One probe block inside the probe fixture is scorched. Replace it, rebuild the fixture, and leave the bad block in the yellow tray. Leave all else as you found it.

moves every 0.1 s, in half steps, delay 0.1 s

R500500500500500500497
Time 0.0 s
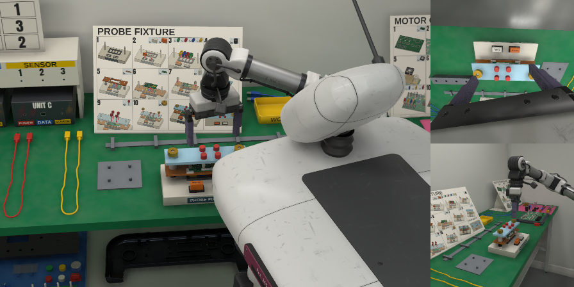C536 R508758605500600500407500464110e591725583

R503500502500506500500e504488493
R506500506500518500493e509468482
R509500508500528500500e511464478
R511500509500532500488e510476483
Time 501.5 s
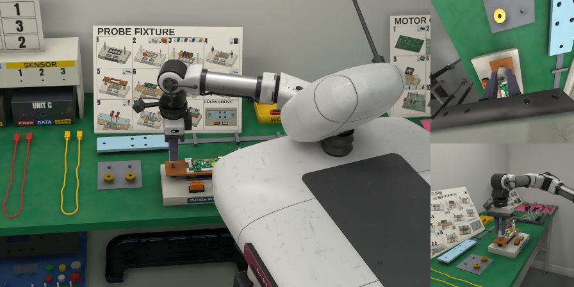C536 R483776611500600499489501599019e571723590

R498510499
R500512500
R500512500
R500512500
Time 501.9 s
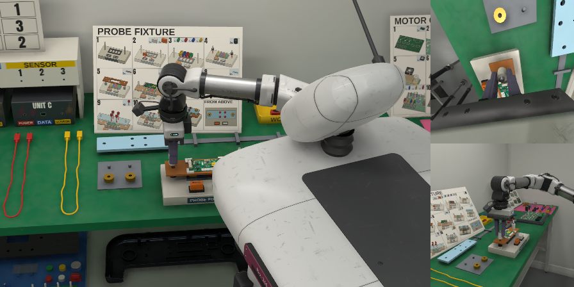C536 R483779611500600499489501599019e571724590

R500510500
R499506502
R499504502
R500506500
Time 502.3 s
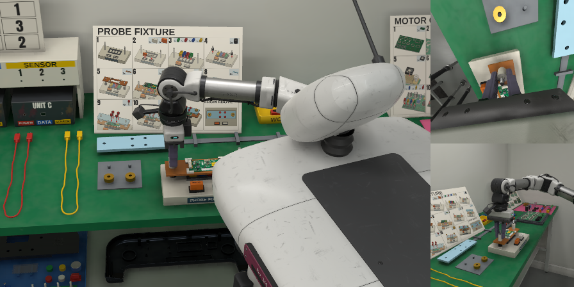C536 R483781611500600499489501599019e571725590

R502506501
R502506501
hold
hold
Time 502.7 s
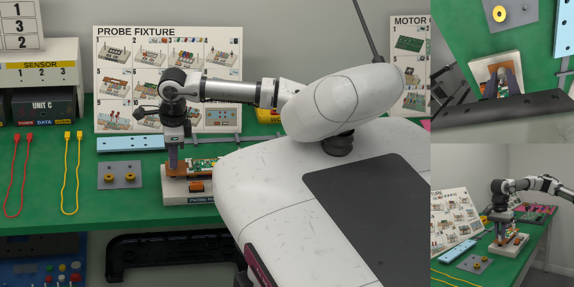C536 R483781611500600500489500599019e571725590

R500500500
hold
hold
hold
R500500500500500500514
R500500500500500500513
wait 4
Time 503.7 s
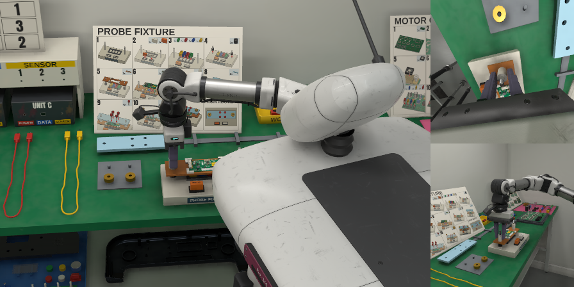C536 R483781611500600499489500599030e571725590

hold
hold
R500496500
R500488500
R500480500
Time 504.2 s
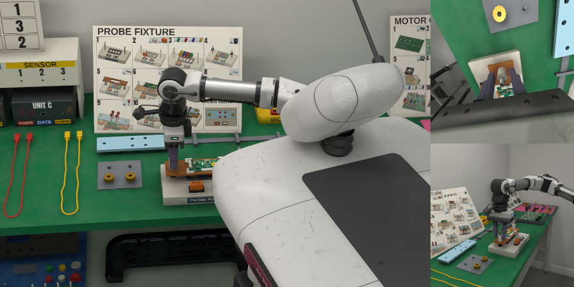C536 R483781611500600499489501599032e571725590

R500472500
R500462500
R496454502
R487454518
